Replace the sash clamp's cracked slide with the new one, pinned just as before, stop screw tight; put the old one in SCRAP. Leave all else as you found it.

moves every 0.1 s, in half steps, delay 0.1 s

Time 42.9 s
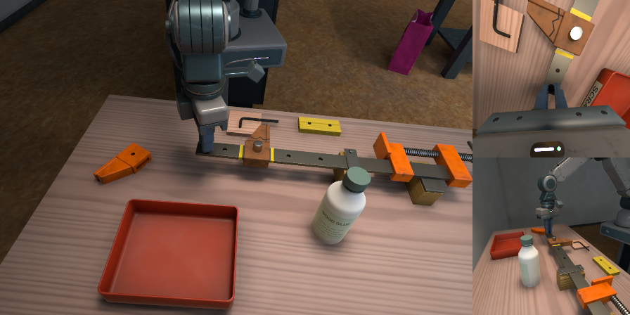C548 R492605350500600500545500411012e484506429

R502500502500372500500
R502500502500374500500
R502500502500374502500
R502500502500374500500e460514500
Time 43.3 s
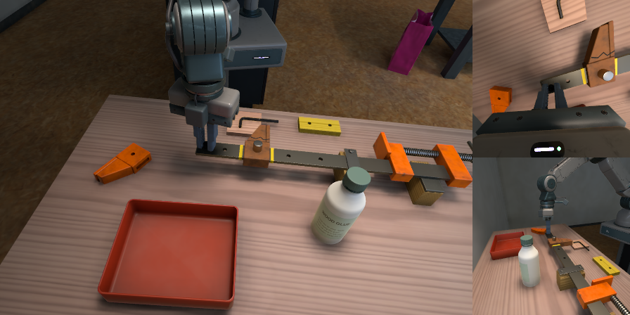C548 R492605350501600500598499480012e476508428

R502500502500374500500
R500500502500374500500
R500500502500374500500
R500500502500374500500e460520498
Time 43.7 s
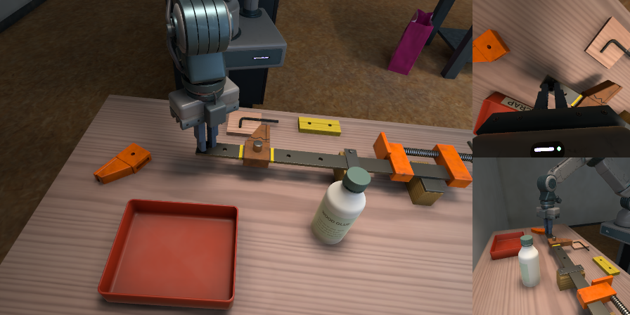C548 R493605350500600500569500572012e467512428

R500500502498374502500
R500500502498374502500
R500500502500376500500e462526496
R500500502500376500500
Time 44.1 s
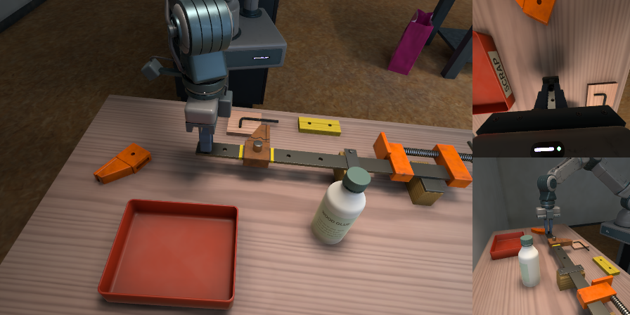C548 R493605351500600500498500600012e462515427

R500500502500376500500
R500500502500376500500
R500500502498376500500e466530495
R500498500498376500500
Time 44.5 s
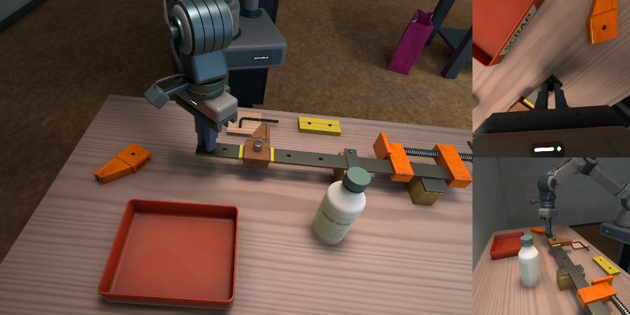C548 R492605351500600500415500552012e453522426

R498498500500402502500
R500496500500450500500
R500496500500486500500
hold
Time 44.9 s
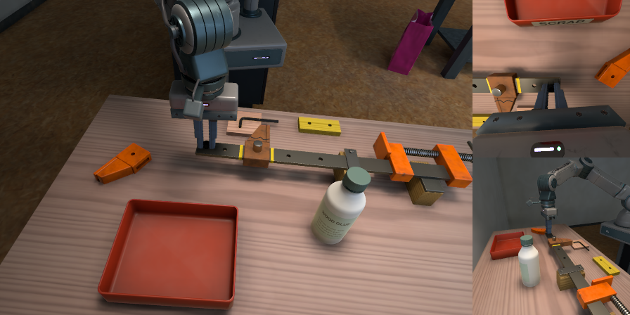C548 R492604351500600500400500499012e450525426

hold
R500494500
R500488502
R505476505500504500500
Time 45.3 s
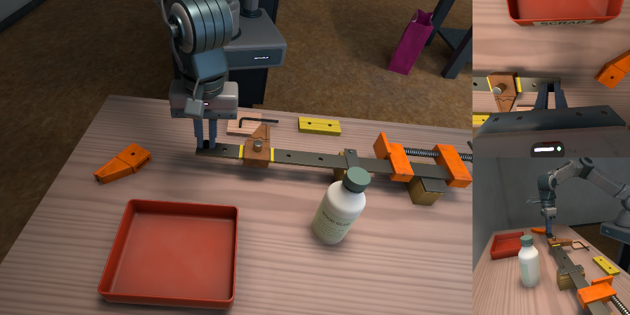C548 R492603351500600500400500499012e450524426

R515466508500508500500
R537460520500520500500e517474511
R561464534500530500500e524466512
R584476546500538500500
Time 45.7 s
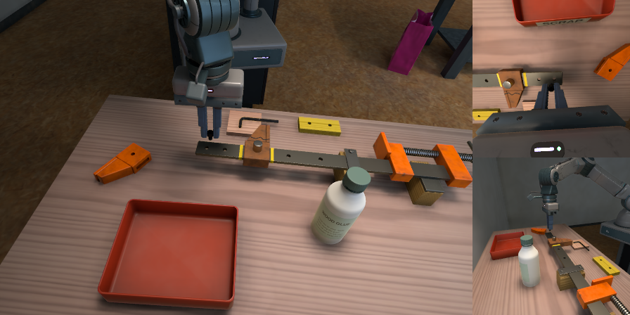C548 R496597353500600500400500506012e452520427

R597492552500544500500
R604506557502546500500
R604514557502546498500
R604520557500546498500
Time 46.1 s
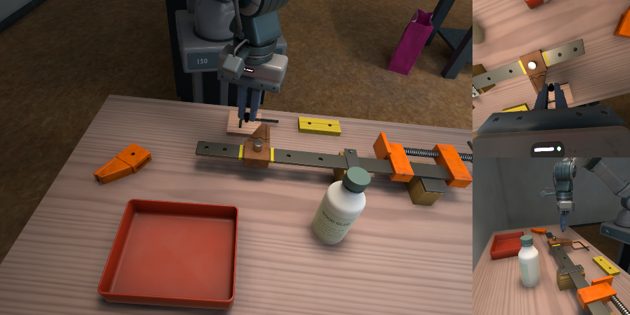C548 R515595363500600500406500535012e462512429

R602526557500546500500e559484495
R600532557500546500500
R597540554500546500500
R587546548500544498500
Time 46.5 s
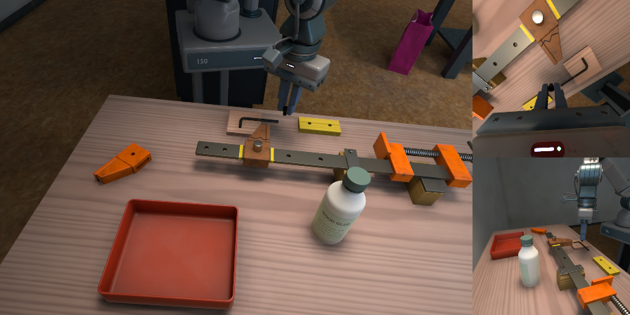C548 R539602377500600500426500567012e478508428

R575550540500540498500
R549544526500530500500
R528532515500520500500
R511516506
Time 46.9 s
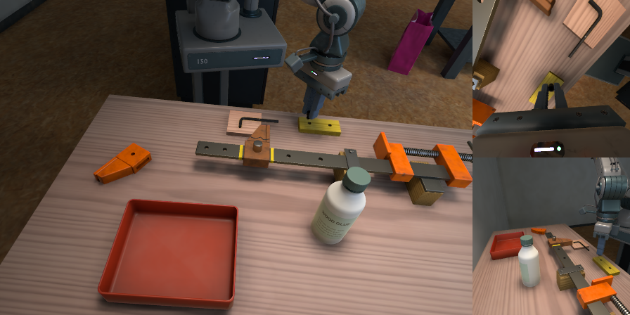C548 R552611384500600500445500583012e488509426

R502506502
hold
R500500500500500500500
hold
R500502498
R498506498
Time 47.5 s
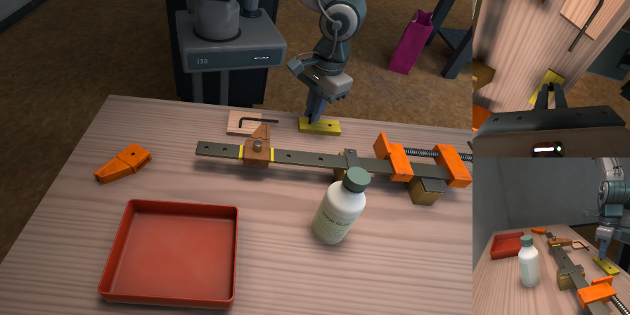C548 R553612384500600500447500585012e488509426

R498510500
R500510500
R500508500
R500508500
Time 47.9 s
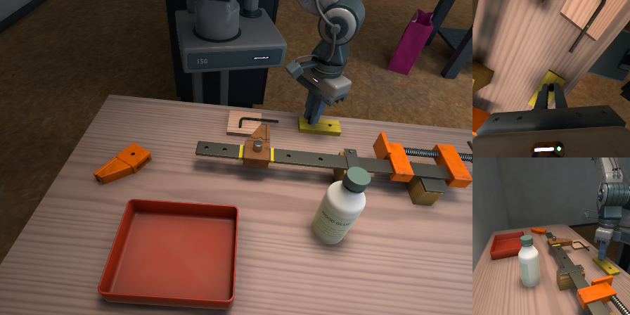C548 R553614384500600500447500585012e489510425

hold
hold
hold
R500500500500500500510
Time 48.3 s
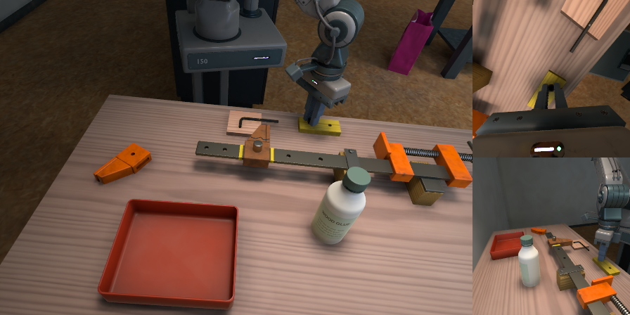C548 R553615384500600500447500585012e489510424

R500500500500500500509
hold
hold
R498494500
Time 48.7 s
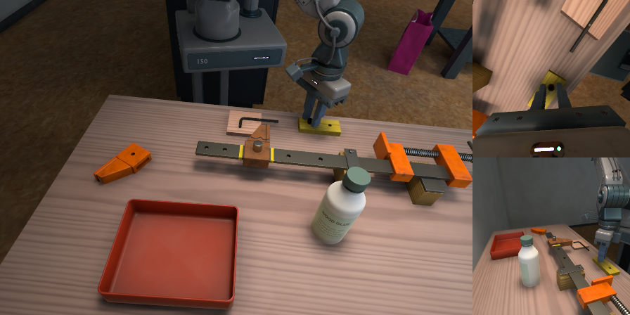C548 R553615384500600500447500585021e489510424

R498486498498500502500
R487470490491494505500
R474450476482486511500
R450436456472478522511e500460540
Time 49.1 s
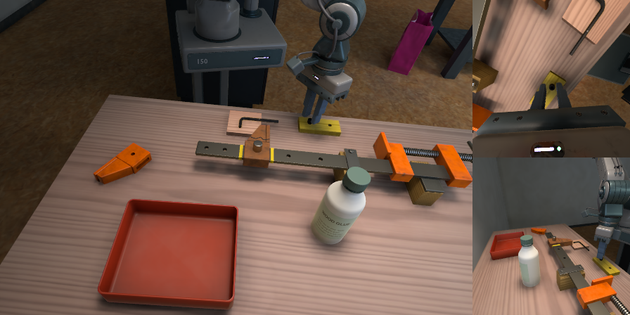C548 R550609382496600493443503582021e489506428

R432434434463472530500
R416442420458470536500
R407452412457468540500
R409468412461470542500
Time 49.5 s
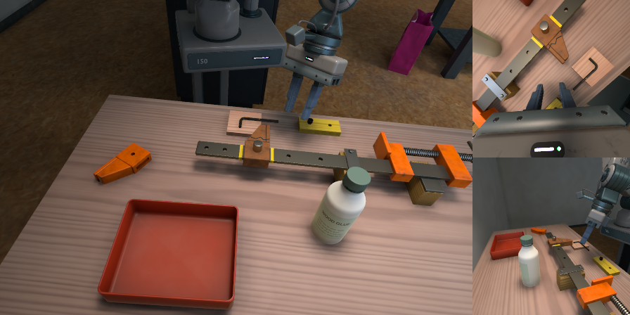C548 R534597366478590463426509566032e490498437

R415484413463472543500e508498501
R430498428470478536500
R451508450478486525500
R476510474488492514500
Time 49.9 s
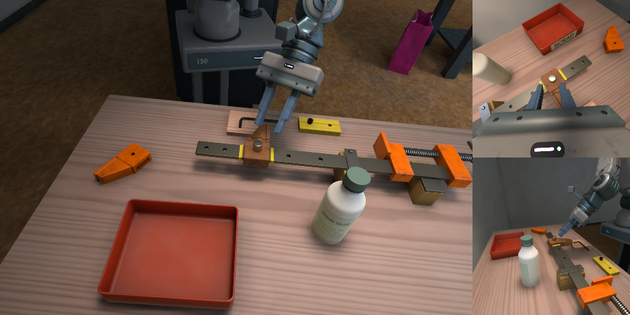C548 R519595351465573441415502552032e491499436

R493506491495496507500
hold
hold
R497510495
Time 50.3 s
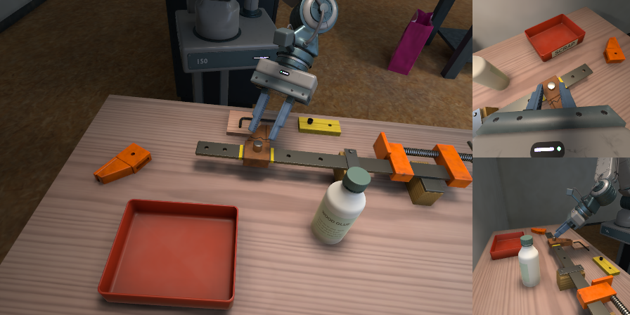C548 R518596350464570439414500551032e492500436

R494518489
R492524485
R492522487
R493516491
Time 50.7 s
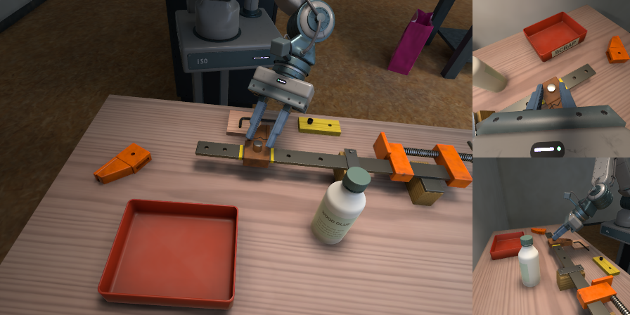C548 R517600348464570439414500551032e492502433

R495510493
R497506495500498500500
R498502498500498500482
hold
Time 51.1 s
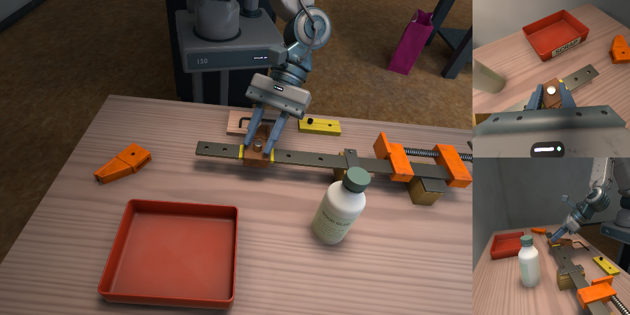C548 R516602347464570439413500550032e491503431

hold
R500500500
hold
R500494500500500500496
R500486500
R500472500
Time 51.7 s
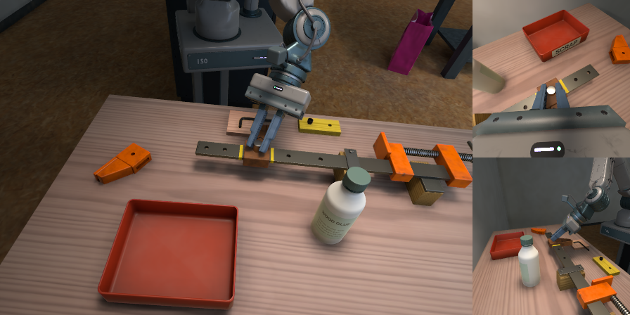C548 R516601346465571439413500550016e491503432

R500462500
R502456500500498500500
R508454499500494498500
R529458497504476499500
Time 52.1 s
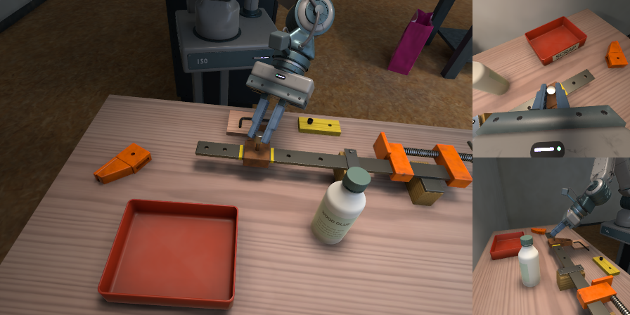C548 R516595347465571439413500550016e491500435

R556466495508456499500e481486519
R587484490508436499500e477496506
R609502487507422497500e477508492
R613522488500418498500e481518479
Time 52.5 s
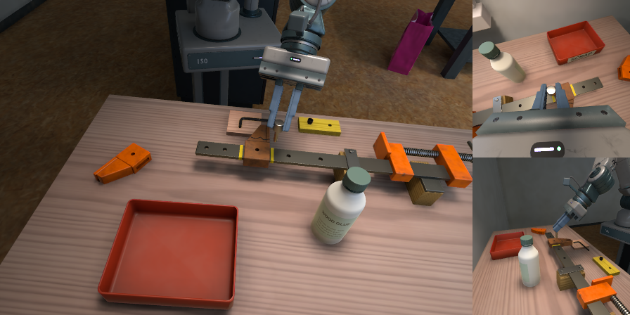C548 R530588345488574434401499516016e487498438

R599532491492424499500e482524471
R569534497490442498500
R543528499494462499500
R518514499496482499500
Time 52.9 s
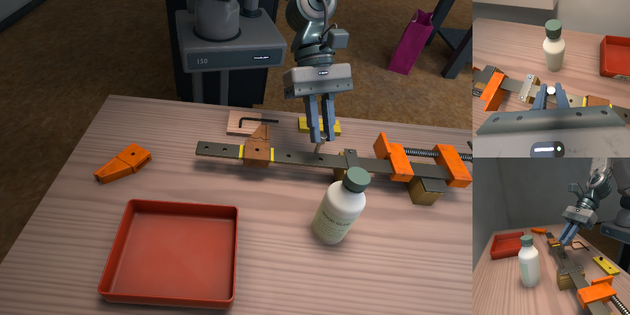C548 R547593343518572433404499472016e484501434

R506506499
hold
hold
hold
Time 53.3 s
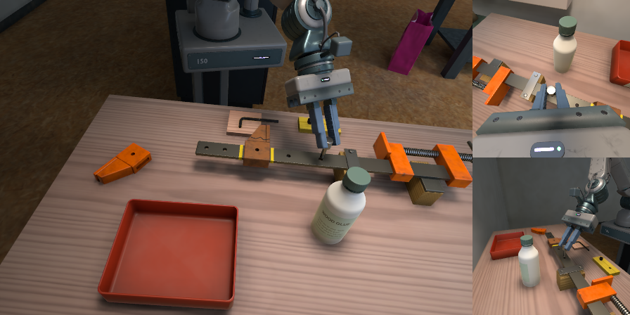C548 R550595343524571434406499465016e484503433

R498504502
R500508502
R500510500
R500510500
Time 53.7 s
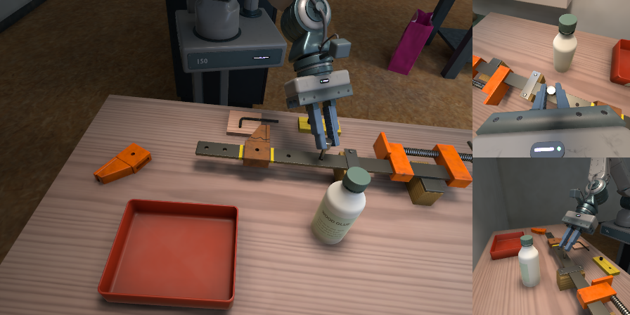C548 R549597343524571433406499465016e484503432

R498510500
R498510500
R500510500
R500510500
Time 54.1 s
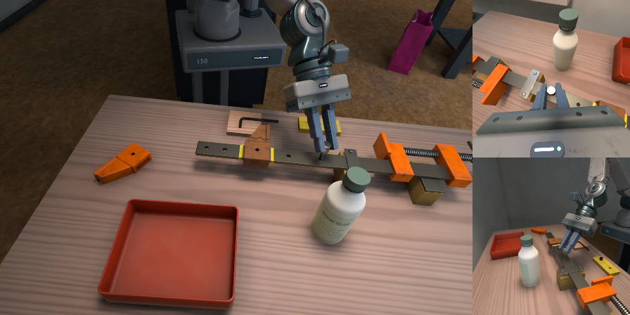C548 R549598343524571434406499465016e483504431

R500510500
R500510500
R500510500
R500510500
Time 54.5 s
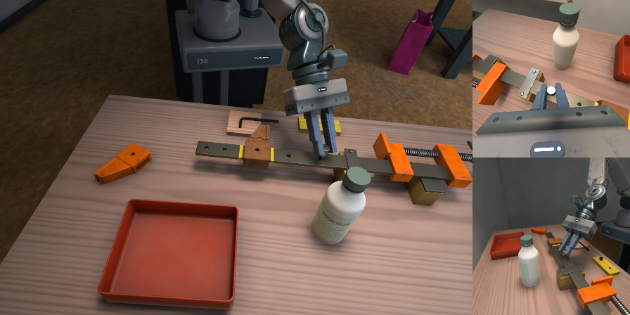C548 R549601343524571433406499465016e483506430

R500510500
R500510500
R500510500
R500508500500500498510
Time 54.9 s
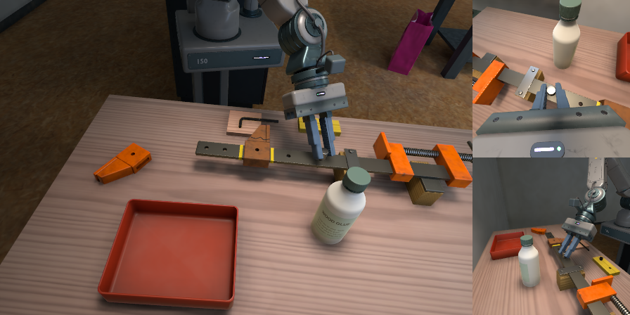C548 R549603343524571433406499465016e483507428

R498506500
hold
hold
hold
hold
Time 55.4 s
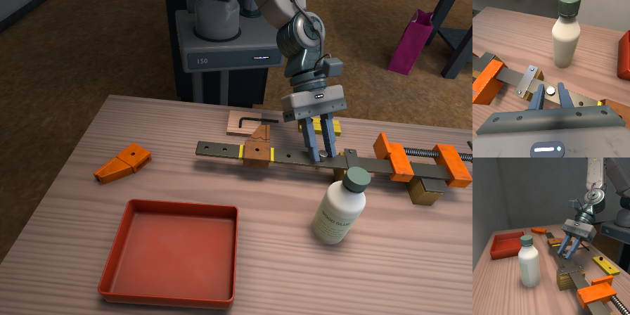C548 R549604343525571434406500465026e482508427

R499496504
R497488508
R489478517502504500500
R478470523502508500537
R458468534502518500500
